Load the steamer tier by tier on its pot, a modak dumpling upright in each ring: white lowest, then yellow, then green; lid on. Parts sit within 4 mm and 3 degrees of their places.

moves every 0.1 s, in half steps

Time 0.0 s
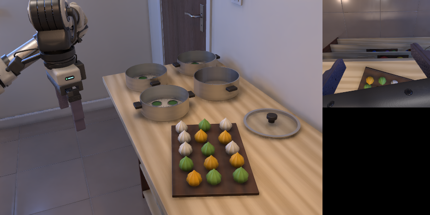C529 R445595413500600501449500586110e429564497

hold
R500494500
R500480500e500482500
R500462500e500464500
R500452500e500452500
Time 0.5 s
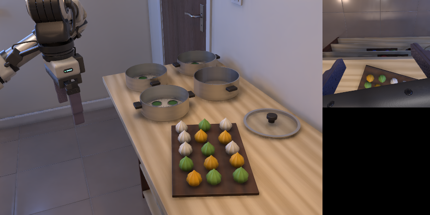C529 R445589413500600501449500586110e429561496

R500454500e500452500
R500462500e501456502
R500478500
hold
hold
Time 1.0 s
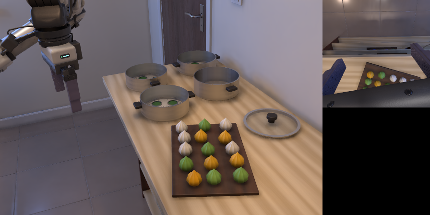C529 R445583413500600501449499586110e429552497

hold
hold
hold
B504501499
B512503498
B524505496
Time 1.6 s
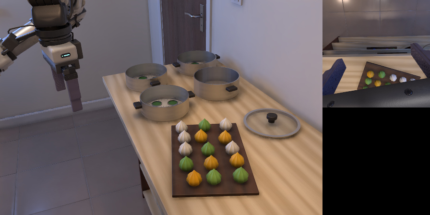C529 R446583413500600501449499586110e431552497

B536507494
B546509492
B555511491
B562513490
B567514489
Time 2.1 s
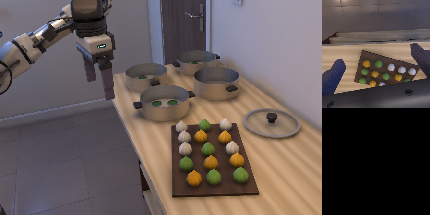C529 R462583424500600501451499587110e450552510

B569514488
B570514488
B569514488
B565513488
B560512489
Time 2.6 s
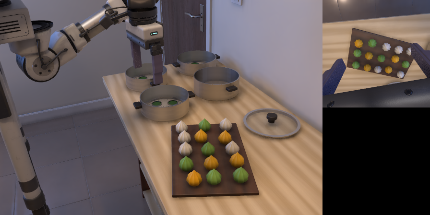C529 R491583443500600501455500589110e480552528

B552511491
B543509493
B533507495
R498498499 B522504496
B510502498
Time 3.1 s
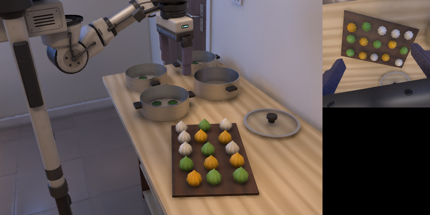C529 R506583452500600501457500590110e498552537

hold
hold
hold
hold
hold
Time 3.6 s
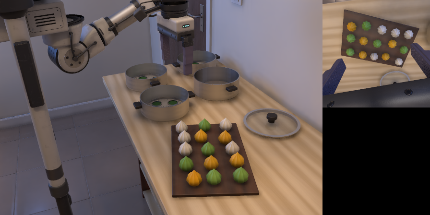C529 R507583452500600501457500590110e499552537

hold
R501514516500496500460
R505530538500492500460
R508552564500488500460
R510564578500484500500e451516583
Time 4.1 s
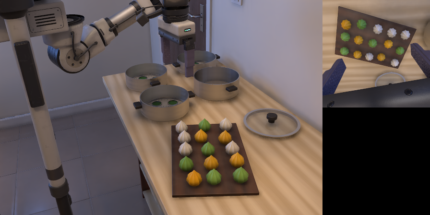C529 R508588459500600501453500588109e496556544

R511572586500482500500e440514588
R512570590500480500460e439526584
R512572590500482500460
R514574590500482500470
R511572588500482500500
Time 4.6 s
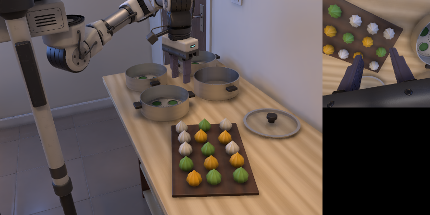C529 R511607481500600500440500580037e482565565

R509572589500480500500
R511572588500482500500
R511572588500482500500
R512572590500482500500
R512572590502482499500
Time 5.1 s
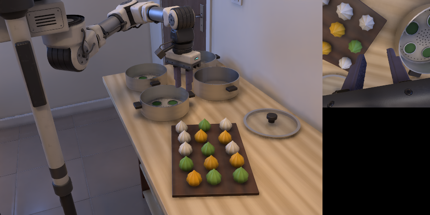C529 R513625504500600500427500569036e465577579

R511572588502482499500
R510572583500482500500
R508564564500484500500
R504552543500488500500
R501530518
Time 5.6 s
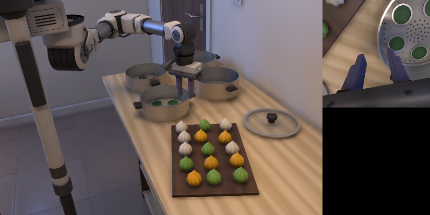C529 R515640521500600500419500559036e452587585

hold
R500500500
hold
hold
R500520500
R498542499
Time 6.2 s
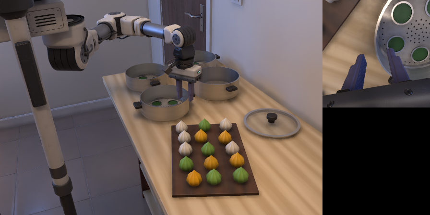C529 R515645522500600500418500558036e451588585

R498554499
R498548499500500500482
R498536501
R500524500
R500512500
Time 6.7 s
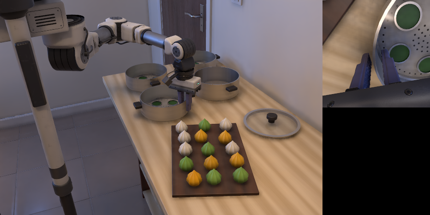C529 R515655522500600500418500558018e451593585

hold
hold
R500498500500500500482
hold
R500500500
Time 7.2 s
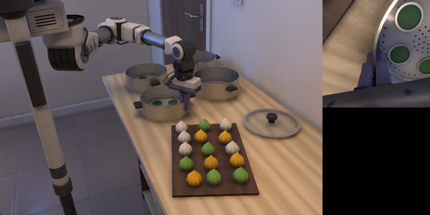C529 R515655522500600500418500557003e450593585

hold
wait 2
R501476502500498500500
R503452503500494500500
R508430512500482500500e502470499
R514422521502468501500e502466501
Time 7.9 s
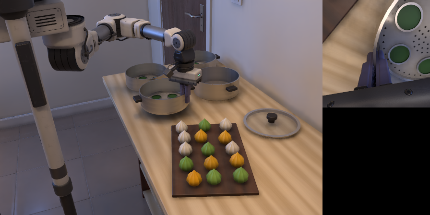C529 R516647523500600499415501553003e450589586

R520424532502460501500
R526430540501458502500
R530438547500460500500
R534446553501460502500
R538462560501458502500
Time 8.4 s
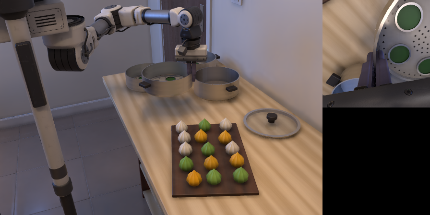C529 R522631533500600499402500520003e449581586

R544478564501458502500
R545492570502458499500
R545498570502458501500
R545498570501458502500
R545498568501460502500
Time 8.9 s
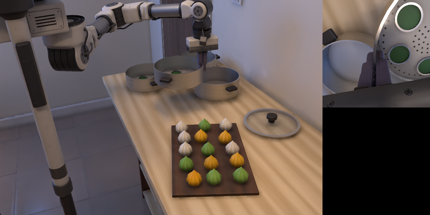C529 R534628550500600500402500483003e451579585

R545498568500460500500
R545498570500458500500
R545498570501458502500
R545498570501458502500
R545496568501458502500
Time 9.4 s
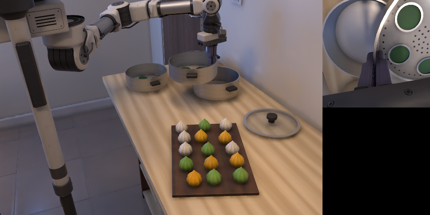C529 R547628569500600500416500445003e457578583

R545496568500458500500
R545498568500460500500
R547500568500460500500
R546502566500460500500
R541506563500460500500
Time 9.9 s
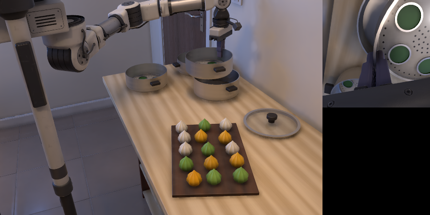C529 R558629586501600500441501419003e467577578

R531514549498468501500
R520522532498478501500
R510516512501488502500
R503506503
R499496498498500501500
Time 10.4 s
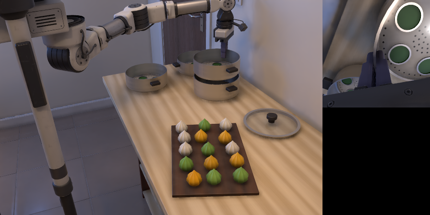C529 R562632592500600501453501412003e473579575

hold
hold
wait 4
R498510494495498504500
R498522492
R500530494
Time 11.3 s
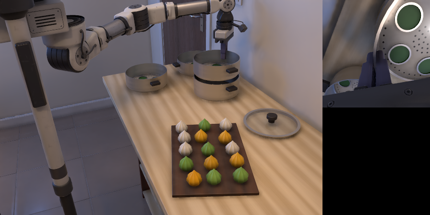C529 R562634591499600499454499411003e473580574

R499524498
R499516498
R499510498500498500533
hold
R498500499498500501500
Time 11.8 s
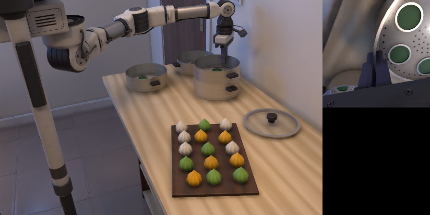C529 R562638591500600500455499411003e473582575

hold
hold
R500500500
hold
hold
R500476500
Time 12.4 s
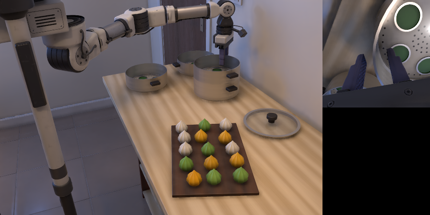C529 R562638591499600499454498411036e473583575

R499450498500500500516
R499426488
R496424472
R492444438
R487472406e481492512
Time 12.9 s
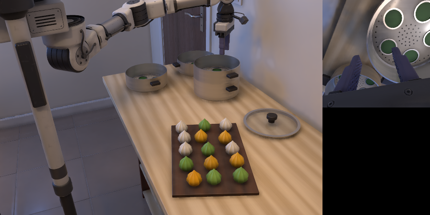C529 R561623585500600499454499411052e472575575

R484494388
R484500382
R484502380
R484500380
R484500380
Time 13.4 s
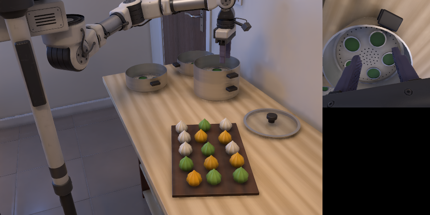C529 R557623556500600499454499411052e470575576

R484502380
R484510382
R485520384500500500500
R483534386
R485544390
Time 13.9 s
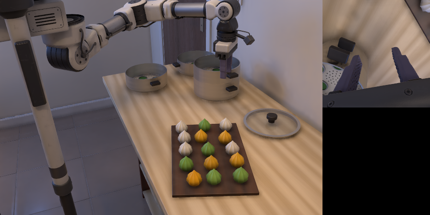C529 R553626526500600500454500411052e475575573

R486552394
R486554394
R486554394e544532466
R485554398
R488550416
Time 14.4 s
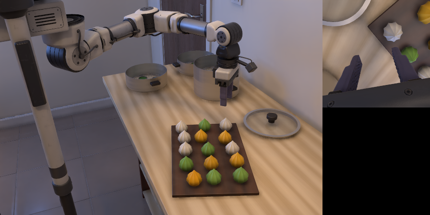C529 R549639500500600500454500411052e486582565

R491540442
R495522470
hold
hold
hold
R500500500
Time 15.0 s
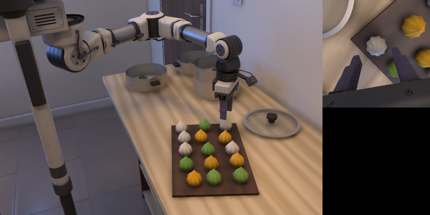C529 R548645492500600500454500411052e489584561

R500504500
R500522500
R500542500
R499554498
R501552498
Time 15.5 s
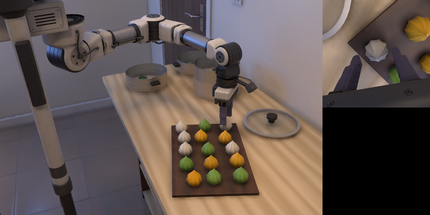C529 R548652492500600500454500411052e490587561

R500538500
R501524502
R500512500
hold
hold
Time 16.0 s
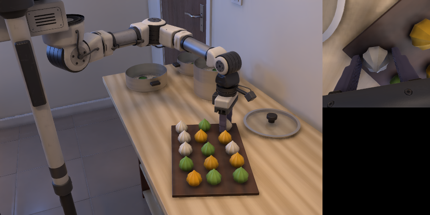C529 R548658492500600499454500411052e490590561

R501500502502500499478
hold
R500500500500500500500
hold
hold
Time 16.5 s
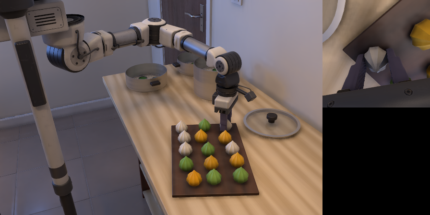C529 R548658492500600500454500411034e490590561

hold
hold
hold
R501478502
R500454506
R497432526
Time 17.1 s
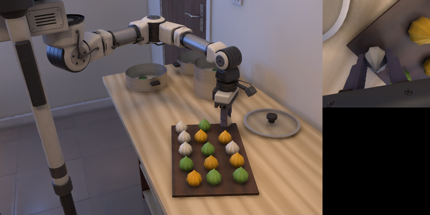C529 R548652493500600500454500411032e490588561

R494424550
R491428576
R491436590
R491442596
R491442596e445480539
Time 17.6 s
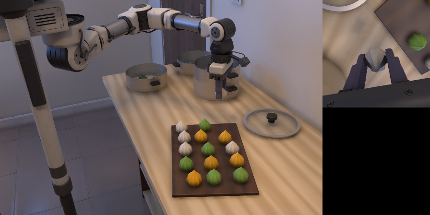C529 R546635513500600500454500411032e478579571

R489444597500502500500
R489444599
R490446601
R490454601
R489468605
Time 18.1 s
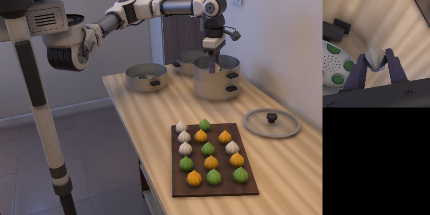C529 R543622538500600499454500411032e464574579

R488484610
R487496614
R489500614
R489502612502502499500
R490504607
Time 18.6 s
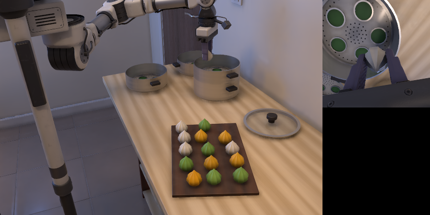C529 R540621566500600500453500412032e453574584

R490512586
R493520560
R496516530
hold
hold
hold
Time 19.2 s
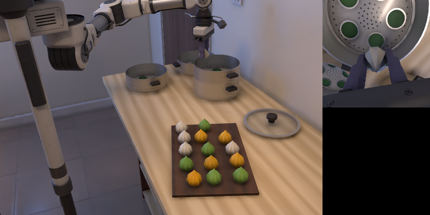C529 R539624577500600500453500412032e449576585

R500528500
R501558502
R501576502e501546504
R500572500
R499556498
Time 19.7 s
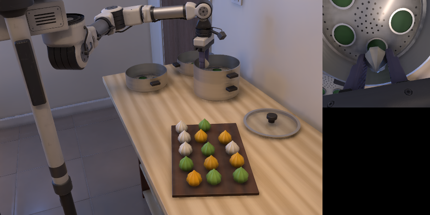C529 R539635577500600500453500412032e449583586

R500540500
R500522500
R500512500500500500520
hold
hold
